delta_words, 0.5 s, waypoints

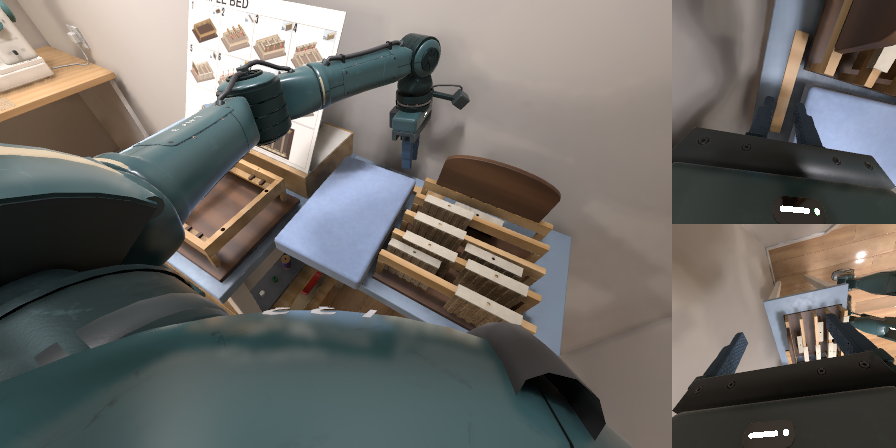R 490 118 233, 1 100 0, -52 0 -86, 110. L 171 386 498, 14 99 -10, -50 -2 -87, 30. Base. Head 31 52. Camera 468, 0 78 62, 100 0 0

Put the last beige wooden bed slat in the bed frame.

R right 0 L left 1 down 20 away 1 cw 2 close 4 B500500500
